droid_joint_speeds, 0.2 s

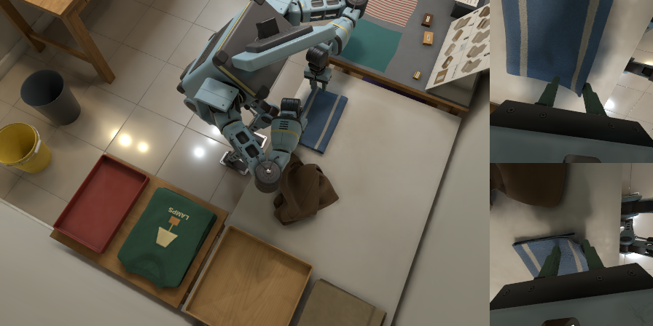R joints 125 37 -93 142 78 -91 15, 353 -124 37, 18 0 -98, -98 0 -18, 42. L joints 127 40 -94 144 -101 89 14, 350 137 39, 18 -1 -98, -98 0 -18, 45. Torso joints 297. Base. Camera 548 -854 1543, -20 31 -93, 89 46 -4

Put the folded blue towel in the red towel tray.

[0.00, 0.00, 0.00, 0.00, 0.00, 0.00, 0.00, 0.58, 0.00, 0.00, 0.00, 0.00, 0.00, 0.00, 0.00, 0.58, 0.000, 0.000, 0.000, 0.00]
